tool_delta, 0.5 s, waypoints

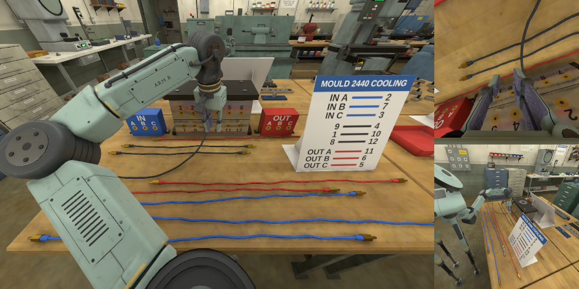R -13 297 441, 6 99 16, -92 -1 39, 26. Base. Head -14 41. Camera 406, 0 66 75, 100 0 0

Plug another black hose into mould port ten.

R497449508510501564500 B500500500 E500499
